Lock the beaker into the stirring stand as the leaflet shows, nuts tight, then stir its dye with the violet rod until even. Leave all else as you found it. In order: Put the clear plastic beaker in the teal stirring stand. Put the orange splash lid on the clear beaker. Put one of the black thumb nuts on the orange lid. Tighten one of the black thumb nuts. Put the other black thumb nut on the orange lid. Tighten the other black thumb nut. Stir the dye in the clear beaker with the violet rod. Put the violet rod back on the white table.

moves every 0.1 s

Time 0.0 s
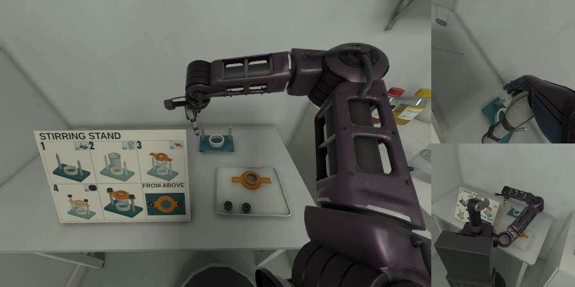C542 R481568356500600500463500593081t513490603i518589604m503590605r489590602l476588586e556518321 E479543

R499499499
E510500
E535500
E569500
E599500
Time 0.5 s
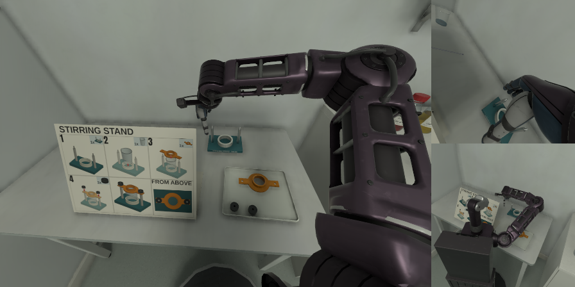C542 R494568358500600500473500596081t513490603i518589604m503590605r489590602l476588586e566518314 E485543

E613500
E607500
E582500
R499500499
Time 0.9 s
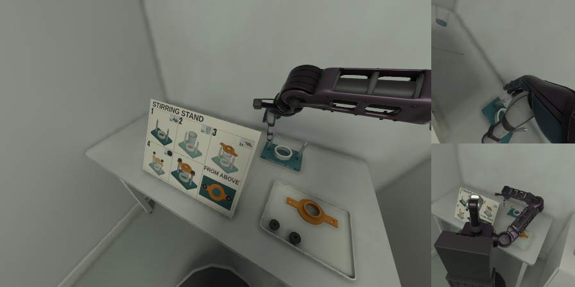C542 R548568349500600500517500599081t513490603i518589604m503590605r489590602l476588586e594518279 E511543

hold
hold
hold
hold
hold
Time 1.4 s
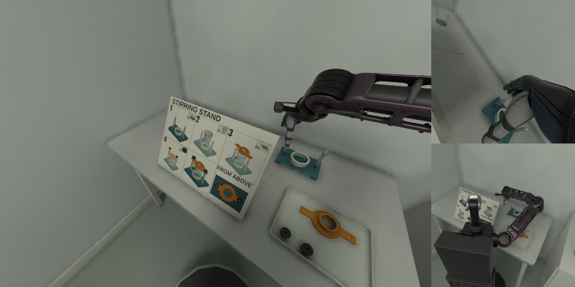C542 R557568345500600500525500597081t513490603i518589604m503590605r489590602l476588586e597518272 E515543

hold
R499498499
R499492499e500493499
R499484500e500485499
R499476500e500479500
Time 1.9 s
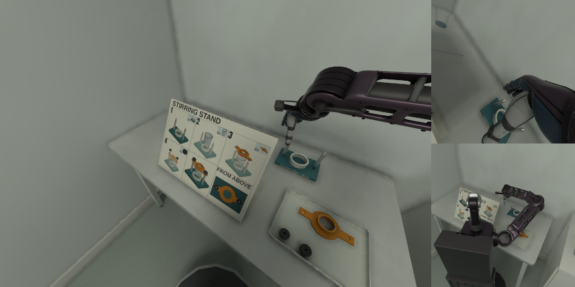C542 R557567345500600500525500597081t513490603i518589604m503590605r489590602l476588586e597518272 E515543

R498473499e500477499
R499475499e500478499
R499479499e500480500
R499481500e501481500
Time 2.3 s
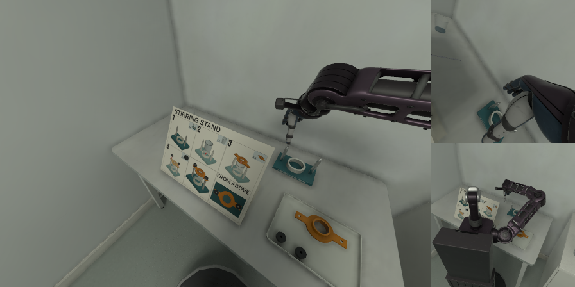C542 R557566345500600500525500597081t513490603i518589604m503590605r489590602l476588586e597518272 E515543

R499481500e501480500
R499481499e501479500
R498484499e501481501
Re501490501
